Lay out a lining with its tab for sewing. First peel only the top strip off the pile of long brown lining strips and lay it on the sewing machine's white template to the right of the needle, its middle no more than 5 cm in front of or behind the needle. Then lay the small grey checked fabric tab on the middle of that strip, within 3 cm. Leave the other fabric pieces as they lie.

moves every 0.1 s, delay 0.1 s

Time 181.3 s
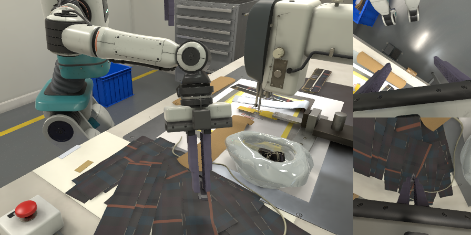C528 R512603363506593463599500516011e437536411 L492559578500600500484500599128e456505643

R495491550
R498493551501499500500
R503496548501497501500
R507498544501494501500
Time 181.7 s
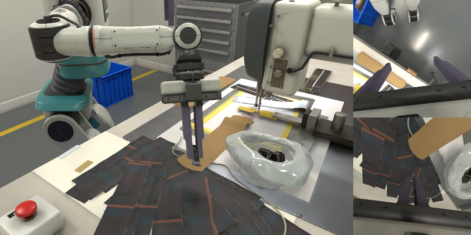C528 R510599387507592462599499516011e431538410 L492559578500600500484500599128e456505643

R511501539501488501500
R512502533501484501500
R514503531501483500500
R517505531500483500500
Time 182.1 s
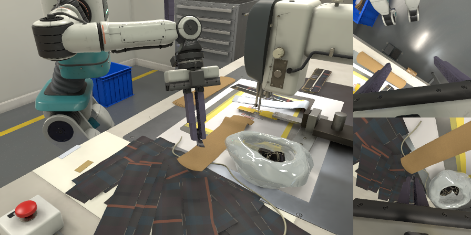C528 R514599402512593464595500532011e433537410 L492559578500600500484500599128e456505643

R519506530500482500500
R520506530501482500500
R520507530501483500500
R520507530500483500500e514493506
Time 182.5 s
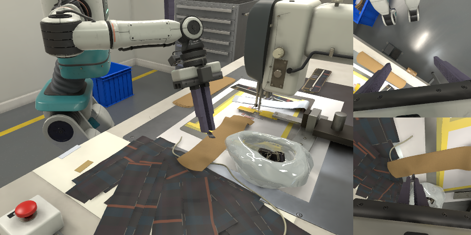C528 R522601416521593469583500556011e438536411 L492559578500600500484500599128e456505643

R520506529500483500500e515492506
R519505527500484500500e514492506
R514505521501487500500
R510503515501491500500
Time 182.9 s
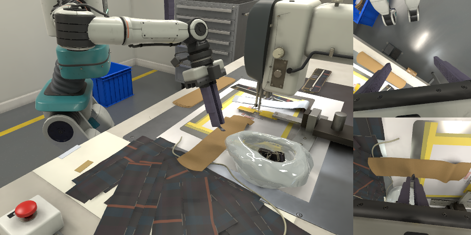C528 R531604429528593475566501575011e445533414 L492559578500600500484500599128e456505643

R505502508
R502501502500499499500
hold
R499500500500500500500
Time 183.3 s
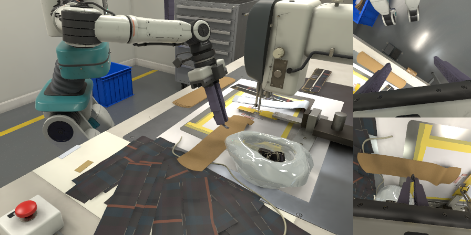C528 R534605433530593478559500581011e447532415 L492559578500600500484500599128e456505643

R500501500
R500508497
R501516494
R501519493
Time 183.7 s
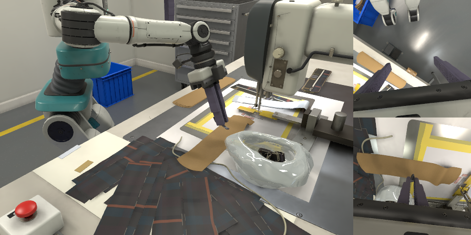C528 R534608432530593478559500581011e447533415 L492559578500600500484500599128e456505643

R501517495
R501513496
R500509498
R500508499
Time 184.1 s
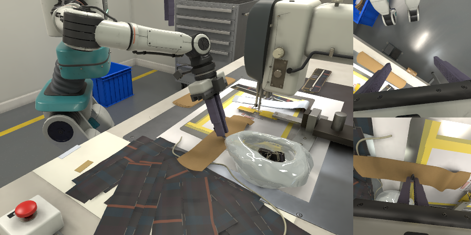C528 R534614430530593478559500581011e447534415 L492559578500600500484500599128e456505643

R500508500
hold
R500501500
hold
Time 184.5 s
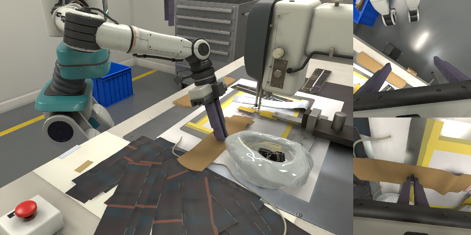C528 R534617430530593478559500580011e448534415 L492559578500600500484500599128e456505643

hold
R500500500500500500525
hold
hold
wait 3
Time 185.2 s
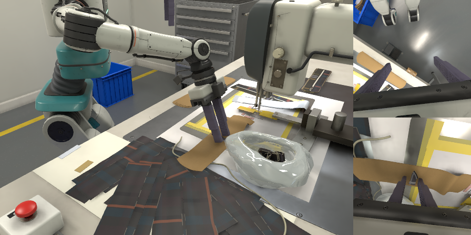C528 R534617430530593478559500580036e448534415 L492559578500600500484500599128e456505643

R500495500
R500486500
R498478501
R494474502
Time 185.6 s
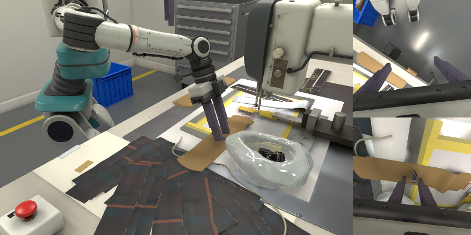C528 R534614430531593478559500581036e447534415 L492559578500600500484500599128e456505643

R488471503500500500516
R481470504
R476470505500500500528
R474471506
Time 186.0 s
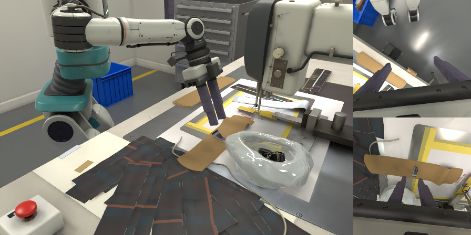C528 R528600431531593478559499581036e439535412 L492559578500600500484500599128e456505643

R477475506500500501528
R482481505
R489488503
R496495501
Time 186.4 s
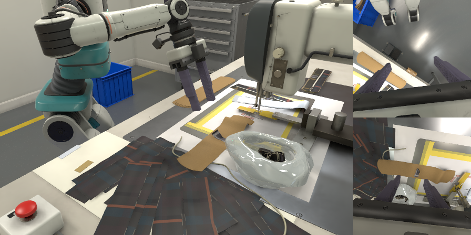C528 R518590434531593478559500581070e434536410 L492559578500600500484500599128e456505643

hold
hold
hold
hold
R506508500502500503487
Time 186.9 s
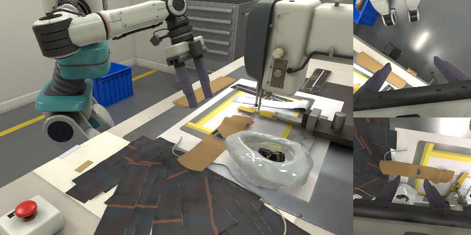C528 R518589434530593478559500581070e434536410 L492559578500600500484500599128e456505643

R512518499505500506461
R518527498507500510500
R522532498509500512460e534486513
R524534499510500513500
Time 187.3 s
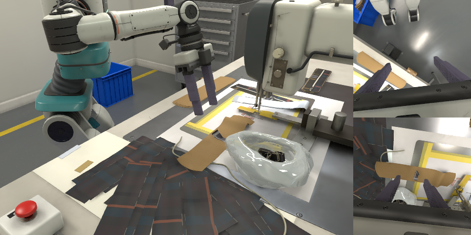C528 R523596433521596484559500581070e441534412 L492559578500600500484500599128e456505643

R523532499509500511460
R516529499506500508470
R509524499503500504500
R504519500
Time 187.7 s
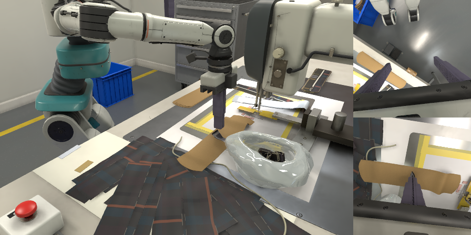C528 R532610433504600497559500580000e457531420 L492559578500600500484500599128e456505643

R501514500
R500511500
R500509500
R500506500
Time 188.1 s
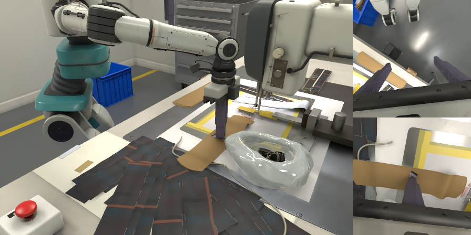C528 R533617433503600498559500580000e459533422 L492559578500600500484500599128e456505643

hold
hold
R500501499
R500493499
R499483500500500500510
